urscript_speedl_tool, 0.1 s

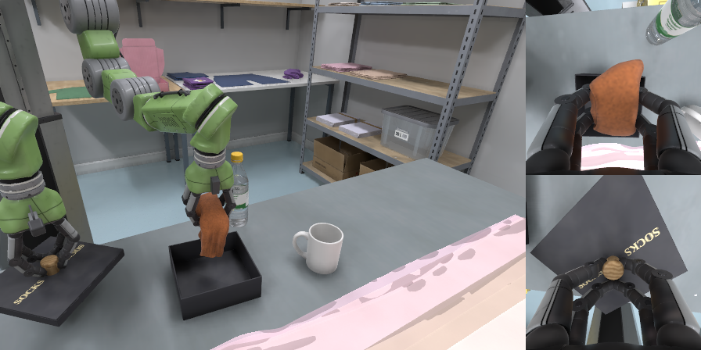R -382 418 450, -1 100 1, -75 0 -66, 14, tips 19 -15 146, 18 15 146, -18 5 145, -18 -5 145. L -106 395 580, -8 98 19, 92 0 39, 21, tips 18 22 146, 18 -15 146, -18 -16 147, -18 15 147. Base. Camera 538, 2 45 89, 100 -3 0

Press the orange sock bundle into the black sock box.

speedl(in_tool([0.000, 0.000, 0.000, 0.00, 0.00, 0.00]), a=5) # right
rq_move(255) # right
set_thumb([0.000, 0.000, 0.000]) # right
set_index([0.000, 0.000, 0.000]) # right
set_middle([0.000, 0.000, 0.000]) # right
set_ring([0.000, 0.000, 0.000]) # right
speedl(in_tool([-0.013, -0.010, 0.032, 0.02, 0.05, 0.00]), a=5) # left
rq_move(213) # left
set_thumb([0.000, 0.000, 0.000]) # left
set_index([0.000, 0.000, 0.000]) # left
set_middle([0.000, 0.000, 0.000]) # left
set_ring([0.000, 0.000, 0.000]) # left
set_base([0.000, 0.000, 0.00])
